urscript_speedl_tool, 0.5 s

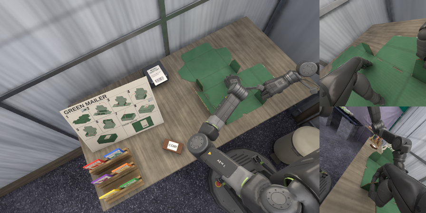R 436 962 422, -26 96 -10, -89 -28 -35, 0, tips 17 36 105, 20 51 106, 6 45 63, -10 41 57, -21 41 52. L 308 992 506, 17 98 4, 2 4 -100, 96, tips 15 13 122, 21 -103 125, 4 -109 125, -13 -107 122, -28 -103 103. Base. Camera 1008, -11 92 39, 99 11 0

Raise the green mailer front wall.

speedl(in_tool([-0.047, 0.018, -0.032, 0.00, 0.00, 0.00]), a=5) # right
rq_move(255) # right
set_thumb([-0.001, -0.001, 0.002]) # right
set_index([0.000, 0.000, 0.000]) # right
set_middle([0.000, 0.000, 0.000]) # right
set_ring([0.001, 0.003, -0.001]) # right
set_little([-0.001, 0.002, -0.002]) # right
speedl(in_tool([0.000, 0.000, 0.000, 0.00, 0.00, 0.00]), a=5) # left
rq_move(23) # left
set_thumb([0.000, 0.000, 0.000]) # left
set_index([0.000, 0.000, 0.000]) # left
set_middle([0.000, 0.004, 0.001]) # left
set_ring([0.000, 0.000, 0.000]) # left
set_little([0.000, 0.000, 0.000]) # left
set_base([0.000, 0.000, 0.000])
